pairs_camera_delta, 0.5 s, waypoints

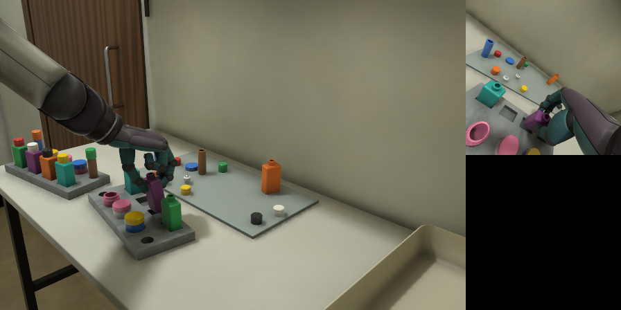R -152 53 802, 16 91 38, 82 -34 47, 19, tips 15 29 124, 23 63 126, 6 63 125, -10 43 56, -22 42 51. Base. Camera 430, 1 -93 -37

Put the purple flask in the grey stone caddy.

position x=-4 y=+8 z=+3 rotation rx=+1.4 ry=+0.1 rz=-0.2 grip=-14 thumb thumb_x=+1 thumb_y=+16 thumb_z=-5 index index_x=-1 index_y=-9 index_z=-3 middle middle_x=+0 middle_y=-7 middle_z=-3 ring ring_x=+0 ring_y=+0 ring_z=+0 little little_x=+1 little_y=-1 little_z=+1 | base forward=+0 left=+0 turn_left=+0.0
